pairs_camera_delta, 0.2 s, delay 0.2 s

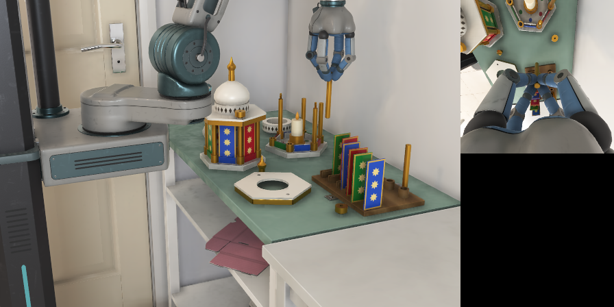R 240 -192 1471, 2 95 32, 85 16 -51, 6, tips 0 -13 156, 12 0 157, 0 12 157, -13 0 157. Base. Camera 1304, -1 -95 -33

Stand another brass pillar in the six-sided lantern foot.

position x=-53 y=-1 z=+67 rotation rx=+0.4 ry=+15.8 rz=+5.7 grip=-6 thumb thumb_x=+0 thumb_y=+13 thumb_z=-8 index index_x=-23 index_y=+0 index_z=-15 middle middle_x=+0 middle_y=-24 middle_z=-16 ring ring_x=+24 ring_y=+0 ring_z=-15 | base forward=+0 left=+0 turn_left=+0.0
